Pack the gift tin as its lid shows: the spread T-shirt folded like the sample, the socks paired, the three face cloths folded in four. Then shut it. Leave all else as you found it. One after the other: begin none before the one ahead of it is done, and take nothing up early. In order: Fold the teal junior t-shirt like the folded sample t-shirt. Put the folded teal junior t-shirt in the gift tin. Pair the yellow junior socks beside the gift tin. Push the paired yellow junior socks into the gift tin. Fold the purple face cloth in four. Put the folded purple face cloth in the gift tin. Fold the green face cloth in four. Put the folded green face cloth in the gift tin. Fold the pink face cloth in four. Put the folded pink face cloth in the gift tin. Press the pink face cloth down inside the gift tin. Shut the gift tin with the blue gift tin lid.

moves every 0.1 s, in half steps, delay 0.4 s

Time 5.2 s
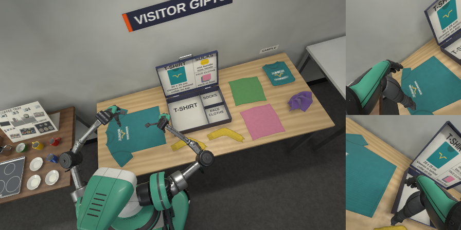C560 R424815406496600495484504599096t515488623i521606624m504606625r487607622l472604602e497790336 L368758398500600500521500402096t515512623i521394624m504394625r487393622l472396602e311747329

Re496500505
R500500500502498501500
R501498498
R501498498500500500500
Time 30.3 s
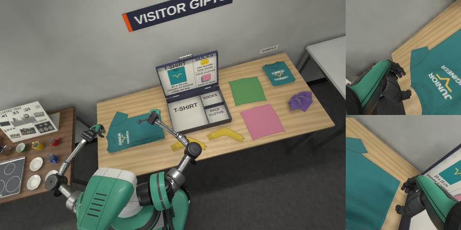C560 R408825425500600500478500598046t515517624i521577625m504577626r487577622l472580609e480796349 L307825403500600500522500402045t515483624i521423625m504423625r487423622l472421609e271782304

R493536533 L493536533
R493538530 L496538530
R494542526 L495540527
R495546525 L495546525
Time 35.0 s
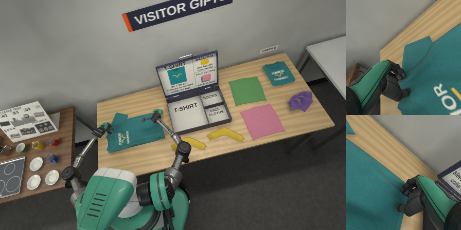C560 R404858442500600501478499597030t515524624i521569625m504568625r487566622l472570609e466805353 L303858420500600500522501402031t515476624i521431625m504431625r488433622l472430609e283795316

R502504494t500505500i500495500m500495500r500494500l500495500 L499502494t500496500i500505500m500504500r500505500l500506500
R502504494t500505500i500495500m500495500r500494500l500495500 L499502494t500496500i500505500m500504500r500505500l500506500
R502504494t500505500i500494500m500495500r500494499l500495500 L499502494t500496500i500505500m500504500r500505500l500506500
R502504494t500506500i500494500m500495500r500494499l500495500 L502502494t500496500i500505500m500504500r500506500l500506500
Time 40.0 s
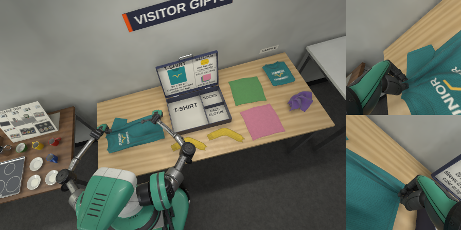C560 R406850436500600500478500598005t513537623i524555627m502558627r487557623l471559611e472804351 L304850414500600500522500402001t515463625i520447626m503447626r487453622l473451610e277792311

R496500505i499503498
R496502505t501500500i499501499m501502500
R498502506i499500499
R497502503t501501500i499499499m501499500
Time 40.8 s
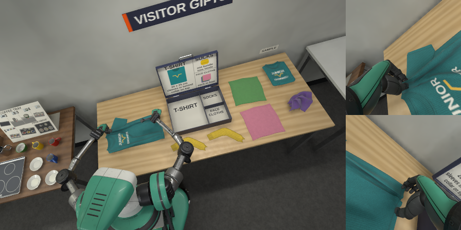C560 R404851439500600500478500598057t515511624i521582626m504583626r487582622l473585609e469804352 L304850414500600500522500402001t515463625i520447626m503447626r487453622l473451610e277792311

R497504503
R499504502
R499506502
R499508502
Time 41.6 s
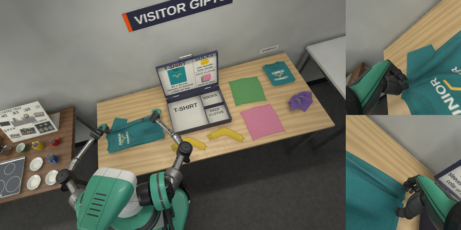C560 R403853440500600500478500598056t515511624i521582625m504582625r487582622l473585609e467805352 L304850414500600500522500402001t515463625i520447626m503447626r487453622l473451610e277792311

hold
hold
hold
R500504500
R500510500
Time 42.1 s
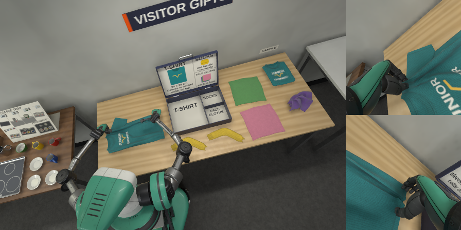C560 R403854440500600500478500598056t515511624i521582625m504582625r487582622l473585609e467805352 L304850414500600500522500402001t515463625i520447626m503447626r487453622l473451610e277792311

R500514500
R500512500
R501512498
R501512498
hold
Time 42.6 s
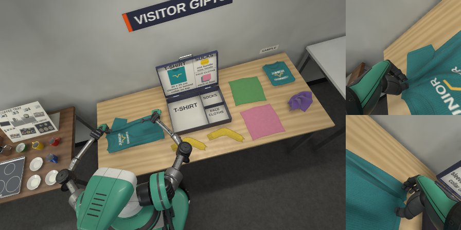C560 R403856440500600500478500597056t515511624i521582625m504582625r487582622l473585609e466806352 L304850414500600500522500402001t515463625i520447626m503447626r487453622l473451610e277792311

hold
Rm499500500
hold
Rt500503500i500497500m500497500r500497500l500496500
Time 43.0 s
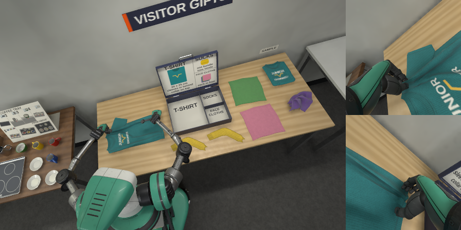C560 R403858440500600501478499597056t515511624i521582625m504582625r487582622l473585609e466806352 L304850414500600500522501402001t515463625i520447626m503447626r487453622l473451610e277791311

Rt500505500i500495500m500495500r500495500l500494500
Ri500495500r500495500l500494500
R501506498t500505500i500495500m500495500r500495500l500494500
Rt500505500i500495500m500496500r500494500l500494500
Ri500495500m500496500r500494500l500494500
Rt501504500i500495500m500496500r500494499l500494500
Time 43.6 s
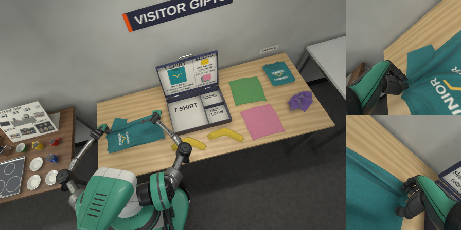C560 R403858440500600501478499597050t515514624i521578625m504578625r487578622l472580609e466806352 L304850414500600500522500402001t515463625i520447626m503447626r487453622l473451610e277792311

Rt500504500i500495500m500496500r500494500l500494500
Rt500505500i500495500m500496500r500494500l500495500
Ri500495500m500496500r500495500l500495500
Rt500505500i500495500m500496500r500494500l500495500
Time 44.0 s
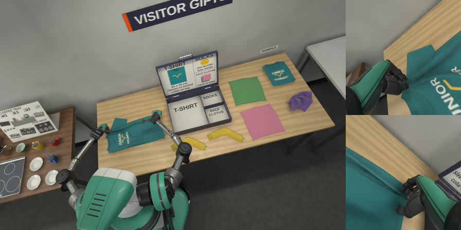C560 R403858440500600501478499597042t515517624i521573625m504573625r487571622l472572609e466806352 L304850414500600500522501402001t515463625i520447626m503447626r487453622l473451610e277792311

Rt500505500i500495500m500496501r500494500l500495500
Rt500505500i500495500m500496501r500495500l500495500
Rt500506500i500495500m500496500r500494500l500495500
Rt500506500i500494500m500495500r500494500l500495500
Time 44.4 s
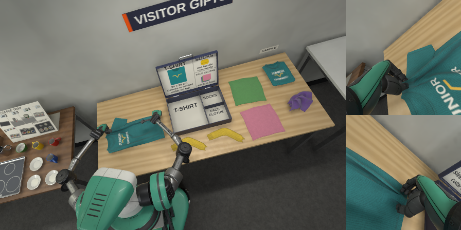C560 R403858440500600501478499598033t515520624i521567625m504568625r487564622l472565609e466806352 L304850414500600500522501402001t515463625i520447626m503447626r487453622l473451610e277792311

Rt500506500i500494500m500495500r500494500l500495500
Rt500506500i500494500m500495500r500494500l500495500
Rt500507500i500494500m500495500r500494500l501495500 L500500500
Rt500507500i500494500m500495500r500494500l501495500
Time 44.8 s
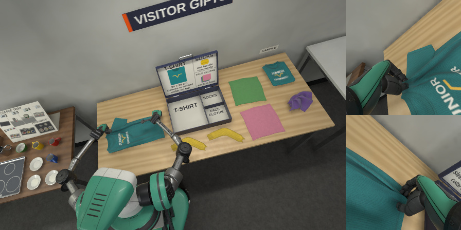C560 R403858440500600501478499598023t515525625i521562626m504563625r487556622l472559609e466806352 L304850414500600500522501402001t515463625i520447626m503447626r487453622l473451610e277792311

Rt500507499i500493499m500495500l500495500
Rt500508500i500493499m500495500
Rt500508499i500493498m500495500l500498500
R503506500t500503499m500495500
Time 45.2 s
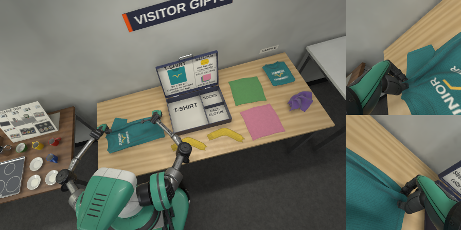C560 R403858440500600501478499598010t515531625i521555626m504557625r487549622l472553609e466806352 L304850413500600501522501402001t515463625i520447626m503447626r487453622l473451610e277792311

Rm500494500
Rt501512497m500498499
Rt502524492i498490496m501497497
Rt504535486i498485493m501495496
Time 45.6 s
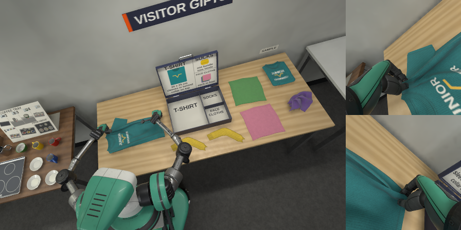C560 R403858440500600500478500597003t515533625i522550626m504551626r487547622l472549609e466806352 L304850413500600501522501402001t515463625i520447626m503447626r487453622l473451610e277792311

Rt504536484i498482492m501493496
hold
R503506500
Ri500480491m500492496
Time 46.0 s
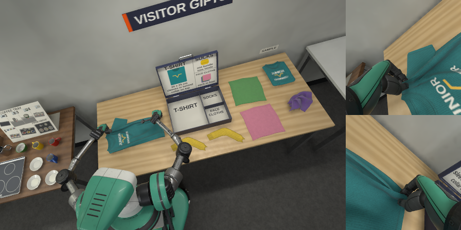C560 R403858440500600500478500597001t514535625i520551626m505550625r487547622l472549609e466806352 L304850413500600500522501402001t515463625i520447626m503447626r487453622l473451610e277792311

R501506498
R503506497
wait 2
R501506496
hold
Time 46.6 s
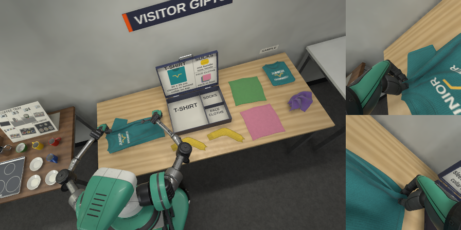C560 R403858440500600501478499598000t515536625i522551626m505551625r487547622l472549609e466806352 L304850414500600500522501402001t515463625i520447626m503447626r487453622l473451610e277792311

hold
R501506496
hold
hold
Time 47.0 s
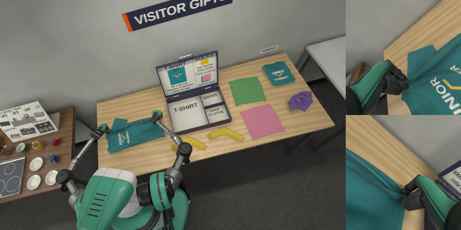C560 R403858440500600501478499598000t515536625i522551626m505551625r487547622l472549609e467806352 L304850414500600500522500402001t515463625i520447626m503447626r487453622l473451610e277792311

R503506497
R501506496
hold
R503506497
R503506497
hold
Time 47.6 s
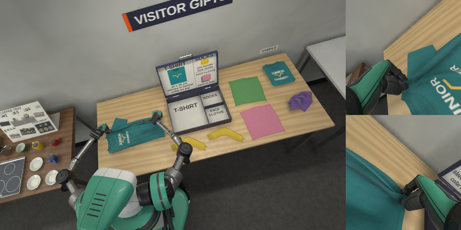C560 R403858439500600501478499598000t515536625i522551626m505551625r487547622l472549609e467807351 L304850414500600500522500402001t515463625i520447626m503447626r487453622l473451610e277792311

R503506497
hold
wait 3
R504500493 L501498498
R505494488 L501496496
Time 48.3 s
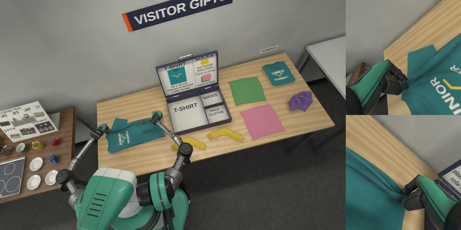C560 R403858439500600501478499598000t515536625i522551626m505551625r487547622l472549609e468807351 L304850414500600500522500402001t515463625i520447626m503447626r487453622l473451610e277792311

R505486481 L502494494
R506476477 L502492491
R507470472 L502490488
R507468470e528484492 L503486484
R507468467 L504482480
R507468467 L505476475
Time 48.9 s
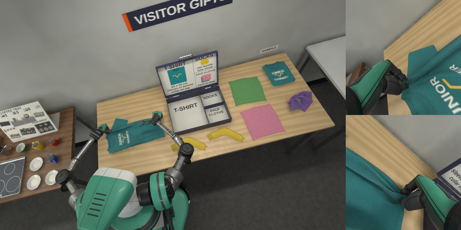C560 R404856436500600501478499598000t515536625i522551626m505551625r487547622l472549609e471806350 L305849413500600500522500402001t515463625i520447626m503447626r487453622l473451610e277791310

R507470467 L506472471
R507470467 L506468468
R508470465 L507468464
R507468464 L507466464
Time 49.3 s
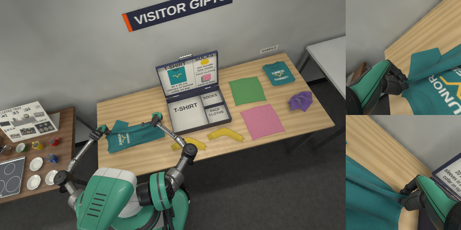C560 R406849429500600501478499598000t515536625i522551626m505551625r487547622l472549609e477803348 L305846409500600501522501402001t515463625i520447626m503447626r487453622l473451610e274790307

R507470467 L507466464
R506470468 L508466465
R506472468 L507468467
R508470468 L507470467
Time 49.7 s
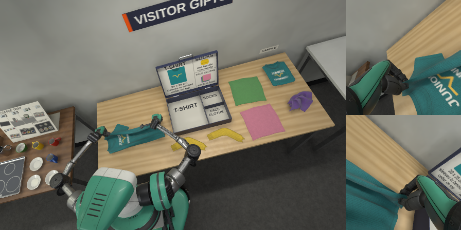C560 R408843422500600501478499598000t515536625i522551626m505551625r487547622l472549609e482801345 L307840402500600501522501402001t515463625i520447626m503447626r487453622l473451610e271787302

R507470470 L507470467
R507472470 L507468467
R506472468 L507468467
R507472470 L507470467
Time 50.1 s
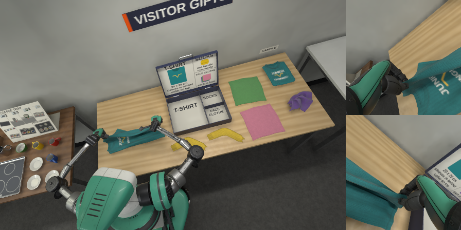C560 R409837415500600501478499598000t515536625i522551626m505551625r487547622l472549609e486799343 L308833395500600501522501402001t515463625i520447626m503447626r487453622l473451610e268785298

R506472471 L507472467
R506474471 L507472467
R505476473 L507474470
R505480478 L506478474
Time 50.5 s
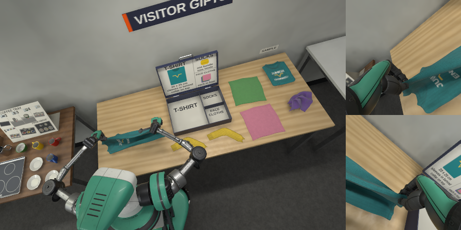C560 R410831409500600501478499598000t515536625i522551626m505551625r487547622l472549609e490797341 L310826388500600501522501403001t515463625i520447626m503447626r487453622l473451610e266782293

R503486484 L504484483
R501490490 L502488488
R501494496 L502492494
R501496498
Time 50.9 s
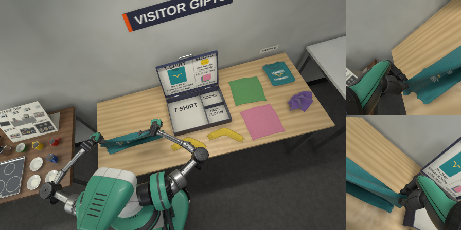C560 R412825403500600501478499598000t515536625i522551626m505551625r487547622l472549609e492795339 L311821382500600501522501403001t515463625i520447626m503447626r487453622l473451610e264781289

hold
hold
hold
hold
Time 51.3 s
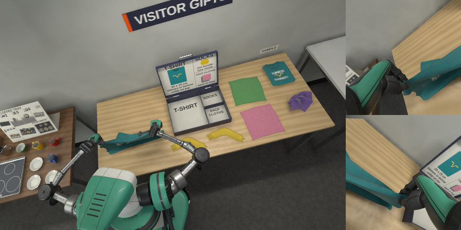C560 R412824401500600500478500598000t515536625i522551626m505551625r487547622l472549609e493795339 L312818379500600501522501403001t515463625i520447626m503447626r487453622l473451610e264780289

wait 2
R499494502 L499494502
R499488504 L499488504
R498492509 L497490510e502490507
R497500513e494498508 L497500516
R496512520e492498509 L495512522
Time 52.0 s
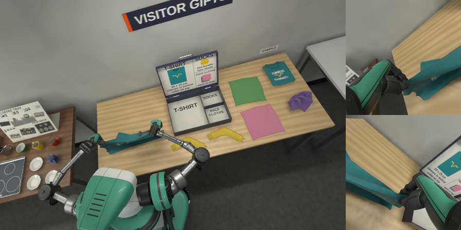C560 R412824401500600500478500598000t515536625i522551626m505551625r487547622l472549609e493794339 L312818379500600500522500402001t515463625i520447626m503447626r487453622l473451610e264780289

R495520525 L495524525
R495526527 L493528528
R494528526 L494530529
R495526525498500499500 L494530526498500499500
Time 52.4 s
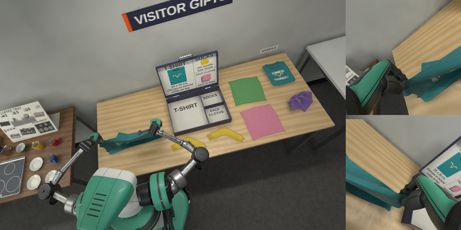C560 R412823404500600500478500598000t515536625i522551626m505551625r487547622l472549609e491794340 L311817382500600500522500402001t515463625i520447626m503447626r487453622l473451610e265779291

R495522525496500499500 L495528525497500500500
R495522525 L495526525497500500500
R495524522496500499500 L494526526496500499500
R496524520496500499500 L495528525
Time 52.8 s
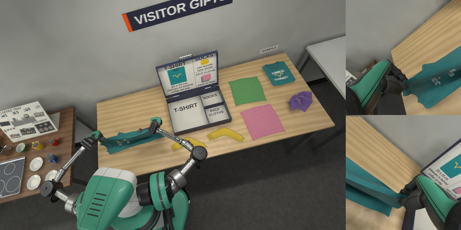C560 R410828409500600500478500598000t515536625i522551626m505551625r487547622l472549609e489796342 L310824388500600500522500402001t515463625i520447626m503447626r487453622l473451610e266782295

R495522522496502499500 L495528525496500499500
R495522522496500499500 L494526523
R496522523494500501500 L495526525496500499500
R496522523493500499500 L495528525496500499500
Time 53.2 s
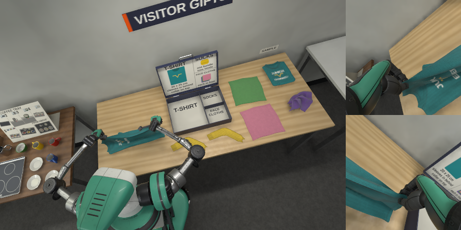C560 R409833414501600496478504597000t515536625i522551626m505551625r487547622l472549609e485798345 L309830393501600497522497403001t515463625i520447626m503447626r487453622l473451610e268784299

R495524522493500499500 L495528525496500499500
R495524522491500498500 L494526526496500499500
R495524522491500498500 L494526526494500498500
R495522522491500498500 L495526525494500498500
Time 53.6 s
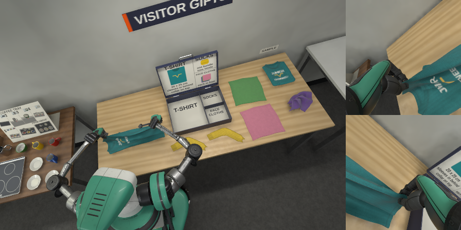C560 R408838419501600492478508597000t515536625i522551626m505551625r487547622l472549609e481800347 L307836398502600493522493403001t515463625i520448626m503447626r487453622l473451610e271785304

R495522522491500498500 L495526525494500501500
R496522523491500498500 L495526525494500501500
R495522525491500498500 L495526525494500498500
R495522525491500498500 L494528526494500498500
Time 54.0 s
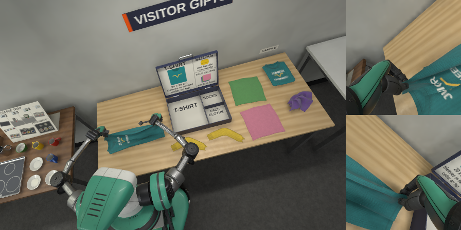C560 R407844423503599485478515596000t515536625i522551626m505551625r487547622l472549609e475801350 L306842404503599489522489403001t515463625i520448626m503447626r487453622l473451610e274787309

R494524523490500497500 L494526526496500499500
R495524522490502497500 L497526526496500499500t504464483i499520491
R494522523491502498500 L497526526496500499500
R496518523491500498500 L496522523
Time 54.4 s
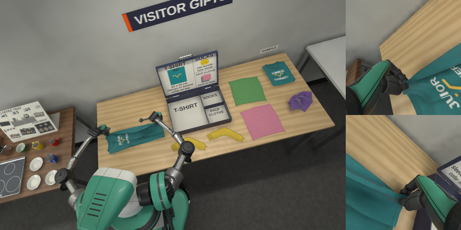C560 R406848428505598478478522595000t515536625i522551626m505551625r487547622l472549609e468802353 L305847409504599484521484404001t515463625i520448626m503447626r487453622l473451610e279789314

R496514520493500499500 L496516517497500500500
R496508515494500501500 L497510513
R498504509496500499500 L498504509
R499502504 L499502504
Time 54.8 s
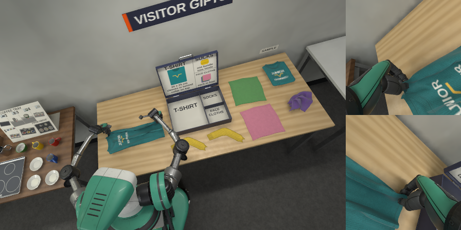C560 R405853433506595471480530593000t515537625i522551626m505551625r487547622l472549609e458801357 L304853414505598480521480404000t515463625i522448626m503447626r487453622l473451610e285791319

L499500502502500501500
R500498500
hold
hold
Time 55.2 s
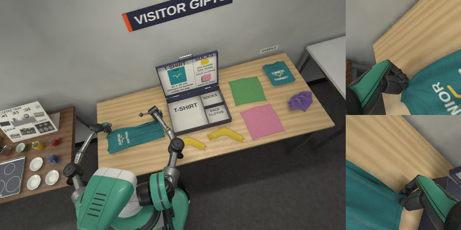C560 R405855436507594466480534592000t515537625i522551626m505551625r487547622l472549609e453800358 L304855417505598479521479405000t515460625i523447626m503449625r487453622l473451610e287792321

hold
hold
hold
hold
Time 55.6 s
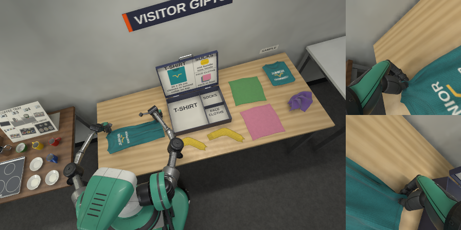C560 R404855436507594467480534592000t515537625i522551626m505551625r487547622l472549609e453800358 L303855417504598480521479404000t515460625i523447626m503449625r487453622l473451610e287792321

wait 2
R500500503 L500498503
R499500507
R497498513 L501498506
R497498516 L499498507
R497498516 L498498509
R497498513 L499498507
R498498512 L499498504
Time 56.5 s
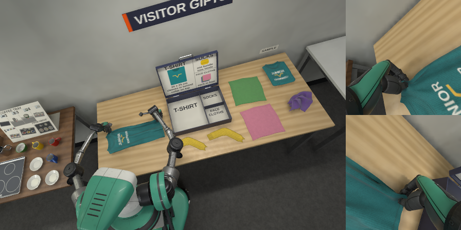C560 R404855437507594467480534592000t515537625i522551626m505551625r487547622l472549609e451799359 L303855418504598480521479404000t514460625i523447626m503449625r487453622l473451610e288792322

R498500509 L499498504
R499500504
hold
hold
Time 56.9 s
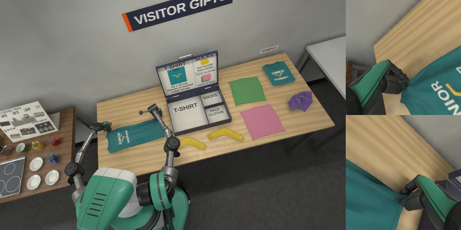C560 R404855440507594467480534592000t515537625i522551626m505551625r487547622l472549609e447798360 L303855419504598480521479404000t514460625i523447626m503449625r487453622l473451610e289792323

hold
hold
hold
hold
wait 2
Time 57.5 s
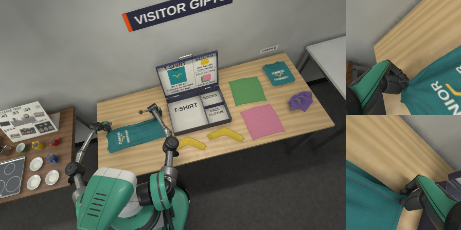C560 R404855441508594467480534592000t515537625i522551626m505551625r487547622l472549609e446797360 L303855420504598480521479404000t514459625i523447626m503449625r487453622l473451610e290792323

hold
R500498503t504531486i497484493m500493496r500502500l500501500 L499498502t504471486i497518492m502507496r500498500l499498500
R499498504t502515493i499500499m499503498r499511501l498508501 L499498504t503487494i498503498m501497499r500493500l497490501
R498496506502500501500t500494499i499512500m499513500r499519500l499519501 L499496504t501509499i500489499m501486500r499483501l497481501
R501496506t500484500i498518499m500517500r500521500l500520500 L499498504t502519500i501484500m500483500r500482500l500482500
R501496506t500481501i498516500m500517501 L499496504t501522501i500484500m500483500r500482500l502486499
R499496504503500500500t500488500i499511499m500509500r501507499l501508499 L499496504t500513501i500490499m500491500
R499496504t500496500i500504499 Lt500504500i500497499m500497500l501495499
R499498504 L499498504r500499499
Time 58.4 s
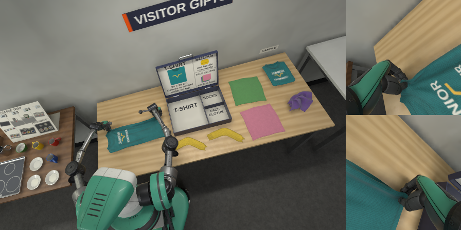C560 R403855442507594467480533592007t515537623i522558626m504559625r486561622l471562610e444797360 L303855420504598480521479404006t514461623i521441626m504440625r487442622l470437611e290792324

R498498506502500501500t500501500r500501500 Lt500499500m500501500
R498498506t500501500 L499498504
R499498504 L499498504
R499496504503500500500 L501496506
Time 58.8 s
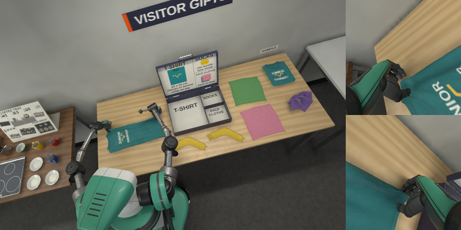C560 R403854443507595469480532592035t515521624i521572625m504571625r487571621l472573609e443796360 L303854421504598480521479404036t515479624i521428625m504428625r487428622l472427609e291791325

hold
hold
hold
hold
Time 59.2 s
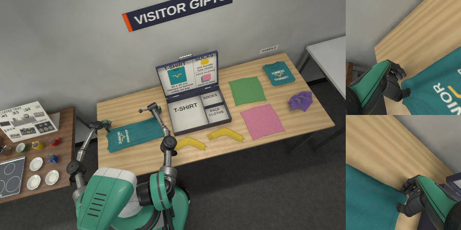C560 R403854444507595469480532593035t515522624i521572625m504571625r487572621l472573609e442795360 L302854422504598480521479404034t515478624i521428625m504429625r487429621l472426609e293791326

R498490506502500501500t500495500i500504500m500505500r500505500l501505500 L499490502503500500500t500503500i500497500m500496500r500496500l500497500
R497478513506500502500t500490500i500510500m500510500r500510500l501508500 L498480506504500501500t500509500i500491500m500491500r500490500l500491500
R496462517512500502500t500490500m500510500r500510500l500510500 L497466510507500501500t500510500i500490500m500490500r500489500l501492500
R497452516514500502500 L498458509509500502500
R499444507517500504500e544492500 L500448500512500502500l500497500
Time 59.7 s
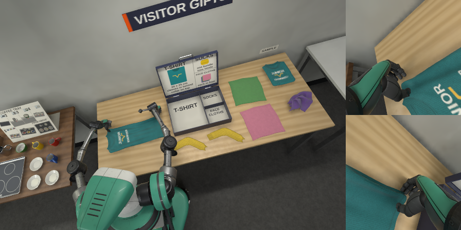C560 R403854445507595470480531593035t515522624i521572625m504571625r487572621l472574609e442795360 L302854423504598480521480404034t515478624i521428625m504428625r487428621l472426609e292791325

R499442494519500505500e565498494 L505442491513500503500
R502440478520500504500 L507438480513500503500t500501500
R504442467520500504500 L512438471513500503500
R504442461519500505500 L512440463513500503500
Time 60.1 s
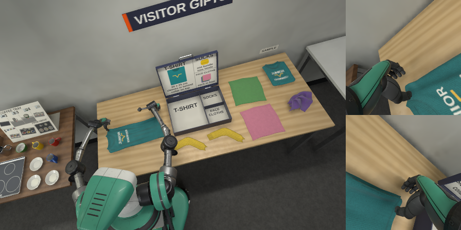C560 R402846448505597478479522595055t515512624i521581625m504582625r487583621l472584609e447793361 L302846425503599486521485403054t515488624i521418625m504418625r487417621l473417609e290788324

R503448456517500504500 L515446460512500502500
R500454453512500502500 L516452462507500501500
R500458453 L518456460
R498462452 L522460458
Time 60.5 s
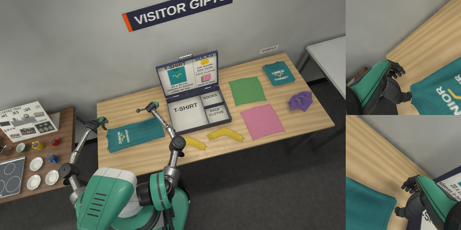C560 R402833444502600494479507597056t515511624i521582625m504582625r487583621l472584609e463794357 L304833421501600496522496402056t515489624i521418625m504418625r487417621l472415609e281784317

R498462449 L522462455
R498466443 L525466451
R496468439 L528470448
R495474444e523488491 L526476454
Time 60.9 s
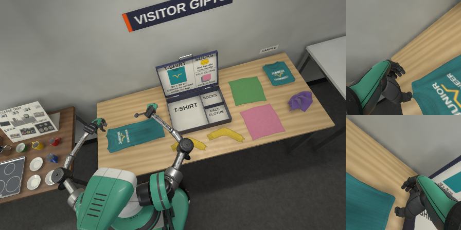C560 R402824435500600501479499598056t515511624i521582625m504582625r487583621l472584609e471794354 L307824412500600501522501402056t515489624i521418625m504418625r487417621l472415609e275781311

R496480452 L522482461
R497488463 L517488470
R499492473 L511492478
R499496486 L507496488
